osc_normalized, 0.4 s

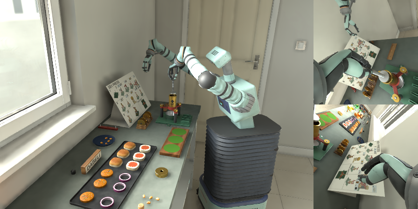R 613 -339 1089, 1 0 -100, 70 71 0, 13, tips 13 27 104, 18 53 105, 3 53 105. L 480 -73 1096, 0 0 -100, -57 82 0, 3, tips 13 -31 104, 18 -47 105, 3 -47 106. Base. Camera 871 1494 1531, -17 -92 -36, -98 17 1

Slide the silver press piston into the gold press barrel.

[0.000, 0.000, 0.000, 0.000, 0.000, 0.000, 0.67, 0.000, 0.000, 0.000, 0.000, 0.000, 0.000, 0.000, 0.000, 0.000, -0.007, 0.006, -0.045, -0.048, -0.048, -0.001, 1.00, 0.000, 0.000, 0.000, 0.000, 0.000, 0.000, 0.000, 0.000, 0.000, 0.000, 0.000, 0.000]
